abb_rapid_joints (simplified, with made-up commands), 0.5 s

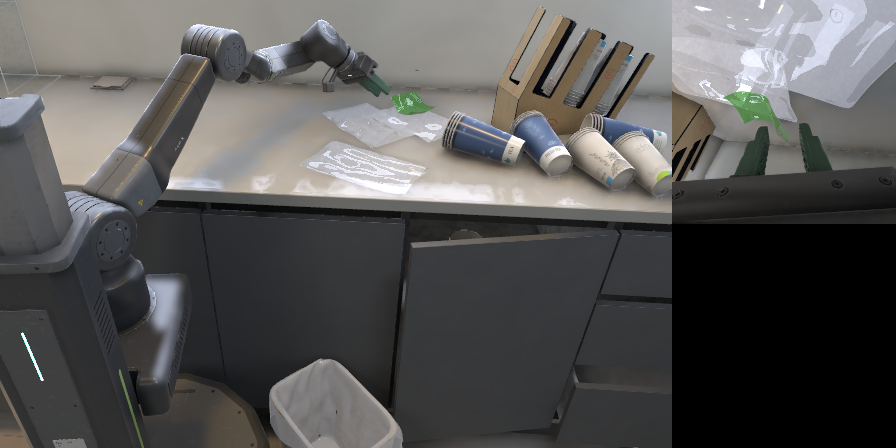R joints 32 69 30 -44 53 33, 695 -595 853, 14 -74 -66, 76 51 -41, 32. Torso joints 276. Camera -759 -367 1422, 82 -6 -57, -7 -100 1
MoveAbsJ [31.8,68.7,29.8,-44.0,53.2,33.1], v10, fine, tool0;
g_MoveTo 32.0;
Set_torso [276.3];

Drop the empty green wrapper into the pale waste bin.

MoveAbsJ [33.3,73.3,22.2,-42.0,54.3,29.3], v80, fine, tool0;
